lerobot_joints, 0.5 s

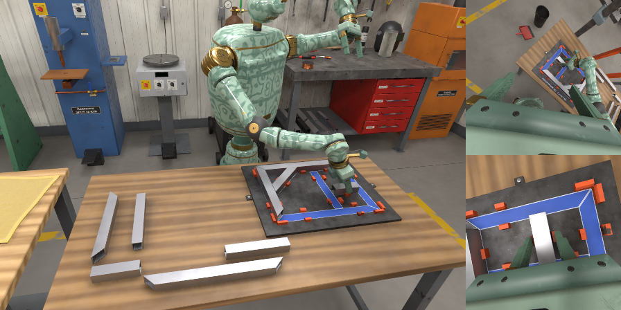R joints 52 6 -30 55 67 -90 -8, 623 -96 44, 25 35 -90, 82 -58 0, 46. L joints 105 58 -55 126 -123 119 27, 407 210 456, 51 -26 -82, -10 -97 24, 110. Torso joints 388. Base. Camera 909 -1052 739, -57 62 -54, 72 69 3
{"right_j1.pos": 52.3, "right_j2.pos": 6.0, "right_j3.pos": -30.5, "right_j4.pos": 55.5, "right_j5.pos": 66.5, "right_j6.pos": -89.9, "right_j7.pos": -8.2, "right_grip.pos": 41, "left_j1.pos": 105.1, "left_j2.pos": 58.0, "left_j3.pos": -54.9, "left_j4.pos": 125.6, "left_j5.pos": -123.5, "left_j6.pos": 118.8, "left_j7.pos": 27.5, "left_grip.pos": 100, "t1.pos": 387.8, "forward.pos": 0.0, "left.pos": 0.0, "turn_left.pos": 0.0}

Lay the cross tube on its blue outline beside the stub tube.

{"right_j1.pos": 50.6, "right_j2.pos": 10.8, "right_j3.pos": -28.2, "right_j4.pos": 70.7, "right_j5.pos": 73.4, "right_j6.pos": -103.9, "right_j7.pos": 3.7, "right_grip.pos": 47, "left_j1.pos": 105.1, "left_j2.pos": 57.9, "left_j3.pos": -54.9, "left_j4.pos": 125.6, "left_j5.pos": -123.5, "left_j6.pos": 118.9, "left_j7.pos": 27.6, "left_grip.pos": 100, "t1.pos": 387.8, "forward.pos": 0.0, "left.pos": -0.3, "turn_left.pos": 0.0}
